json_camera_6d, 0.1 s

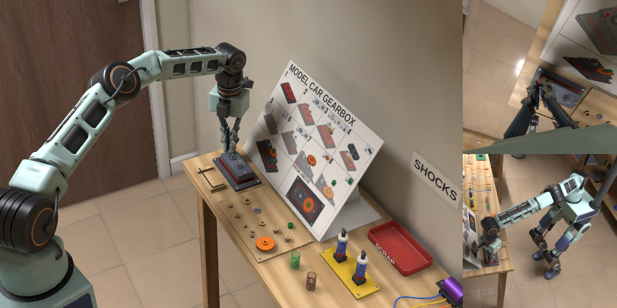R -5 -25 1727, 0 78 62, 92 24 -31, 5. Base. Camera 1104, -1 -78 -62
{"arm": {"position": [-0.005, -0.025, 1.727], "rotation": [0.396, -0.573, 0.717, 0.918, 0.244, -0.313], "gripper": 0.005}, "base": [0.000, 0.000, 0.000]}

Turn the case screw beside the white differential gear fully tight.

{"arm": {"position": [-0.004, -0.024, 1.728], "rotation": [0.372, -0.579, 0.725, 0.928, 0.229, -0.294], "gripper": 0.015}, "base": [0.000, 0.000, 0.000]}
